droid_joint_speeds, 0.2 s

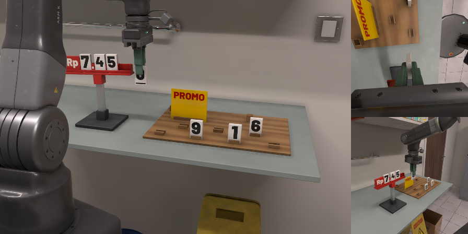R joints -19 24 85 -2 71 -86, 514 80 195, 1 -3 -100, -96 -28 -1, 9. Torso joints 484. Camera -308 -535 419, 81 49 -34, 52 -85 2

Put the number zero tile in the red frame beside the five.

[-0.31, -0.08, -0.41, -0.05, 0.53, 0.30, 1.00, 0.000]
